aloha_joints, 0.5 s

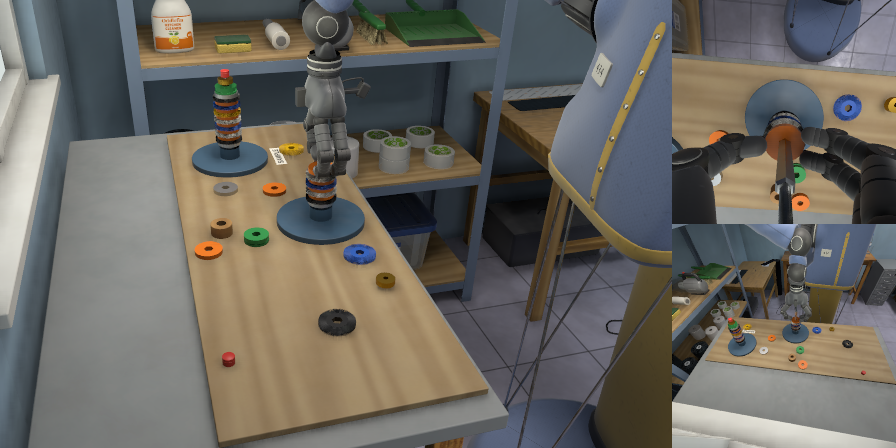R joints 121 33 -120 126 -65 13 79, 613 -136 129, 1 0 -100, -18 98 0, 38, tips 0 -31 159, 15 29 161, -15 30 161. Torso joints 626. Base. Camera 732 974 668, -11 -85 -51, -99 12 2
[2.119, 0.584, -2.098, 2.201, -1.143, 0.235, 1.374, 0.25, 0.000, -0.031, 0.159, 0.015, 0.029, 0.161, -0.015, 0.030, 0.161, 0.626, 0.000, 0.000, 0.000]

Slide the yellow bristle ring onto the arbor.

[2.185, 0.592, -2.068, 2.200, -1.172, 0.317, 1.371, 0.39, 0.000, -0.042, 0.167, 0.015, 0.041, 0.169, -0.015, 0.041, 0.169, 0.625, 0.000, 0.000, 0.000]
